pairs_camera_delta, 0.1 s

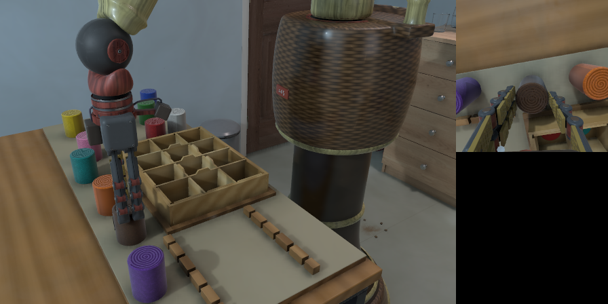R -185 90 709, 0 89 45, -41 -41 81, 54. Base. Camera 1257, 0 -89 -45

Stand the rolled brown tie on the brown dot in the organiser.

position x=+0 y=-5 z=-3 grip=-5 | base forward=+0 left=+0 turn_left=+0.0
